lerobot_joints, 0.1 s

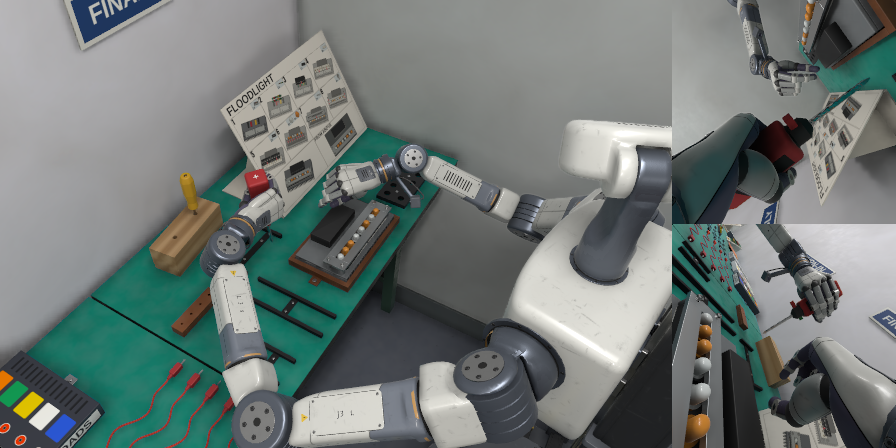R joints 34 27 -25 91 82 -49 -69, 649 -88 101, 56 39 -73, 12 84 53, 15, tips 15 26 124, 15 68 125, 6 44 74, -10 40 66, -21 39 59. L joints 59 37 -53 80 -50 40 25, 705 77 231, 85 -52 -6, 52 85 5, 3, tips 15 -34 122, 17 -58 123, 5 -45 120, -12 -48 119, -28 -57 109. Torso joints 619. Base. Camera -15 653 1068, 45 -52 -72, -75 -66 0
{"right_j1.pos": 34.1, "right_j2.pos": 26.8, "right_j3.pos": -25.0, "right_j4.pos": 90.8, "right_j5.pos": 82.5, "right_j6.pos": -48.8, "right_j7.pos": -68.6, "right_grip.pos": 15, "right_thumb_x.pos": 15.2, "right_thumb_y.pos": 26.3, "right_thumb_z.pos": 124.3, "right_index_x.pos": 15.4, "right_index_y.pos": 68.2, "right_index_z.pos": 125.1, "right_middle_x.pos": 6.2, "right_middle_y.pos": 43.5, "right_middle_z.pos": 73.9, "right_ring_x.pos": -9.8, "right_ring_y.pos": 40.4, "right_ring_z.pos": 65.8, "right_little_x.pos": -20.9, "right_little_y.pos": 39.5, "right_little_z.pos": 59.3, "left_j1.pos": 59.5, "left_j2.pos": 37.2, "left_j3.pos": -52.5, "left_j4.pos": 80.2, "left_j5.pos": -50.1, "left_j6.pos": 39.7, "left_j7.pos": 25.0, "left_grip.pos": 3, "left_thumb_x.pos": 15.2, "left_thumb_y.pos": -33.7, "left_thumb_z.pos": 121.8, "left_index_x.pos": 16.6, "left_index_y.pos": -58.4, "left_index_z.pos": 123.3, "left_middle_x.pos": 4.8, "left_middle_y.pos": -45.3, "left_middle_z.pos": 120.3, "left_ring_x.pos": -12.0, "left_ring_y.pos": -47.6, "left_ring_z.pos": 119.3, "left_little_x.pos": -28.1, "left_little_y.pos": -57.2, "left_little_z.pos": 108.6, "t1.pos": 619.0, "forward.pos": 0.0, "left.pos": 0.0, "turn_left.pos": 0.0}

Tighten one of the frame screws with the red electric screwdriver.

{"right_j1.pos": 34.0, "right_j2.pos": 26.8, "right_j3.pos": -25.0, "right_j4.pos": 90.9, "right_j5.pos": 82.4, "right_j6.pos": -48.7, "right_j7.pos": -68.6, "right_grip.pos": 15, "right_thumb_x.pos": 15.0, "right_thumb_y.pos": 26.4, "right_thumb_z.pos": 124.3, "right_index_x.pos": 15.2, "right_index_y.pos": 68.4, "right_index_z.pos": 125.0, "right_middle_x.pos": 5.8, "right_middle_y.pos": 43.7, "right_middle_z.pos": 73.5, "right_ring_x.pos": -9.8, "right_ring_y.pos": 40.4, "right_ring_z.pos": 65.7, "right_little_x.pos": -21.1, "right_little_y.pos": 39.6, "right_little_z.pos": 59.2, "left_j1.pos": 58.3, "left_j2.pos": 36.5, "left_j3.pos": -51.9, "left_j4.pos": 82.7, "left_j5.pos": -47.2, "left_j6.pos": 46.8, "left_j7.pos": 22.4, "left_grip.pos": 0, "left_thumb_x.pos": 16.5, "left_thumb_y.pos": -67.9, "left_thumb_z.pos": 106.7, "left_index_x.pos": 19.5, "left_index_y.pos": -37.2, "left_index_z.pos": 115.1, "left_middle_x.pos": 4.9, "left_middle_y.pos": -44.9, "left_middle_z.pos": 120.1, "left_ring_x.pos": -11.9, "left_ring_y.pos": -47.0, "left_ring_z.pos": 119.6, "left_little_x.pos": -27.7, "left_little_y.pos": -55.6, "left_little_z.pos": 108.3, "t1.pos": 619.1, "forward.pos": 0.0, "left.pos": 0.0, "turn_left.pos": 0.0}
